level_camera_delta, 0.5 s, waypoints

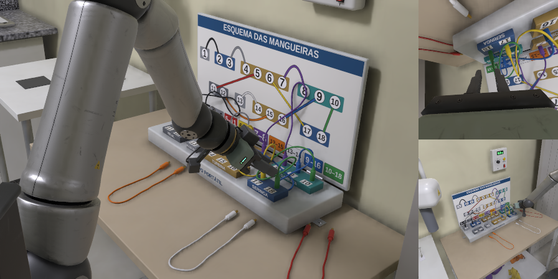R 132 506 922, 72 62 31, -29 -13 95, 28. Base. Camera 639, 0 43 90, 100 -1 0

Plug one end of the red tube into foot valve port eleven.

R534482459542554560500 B500500500
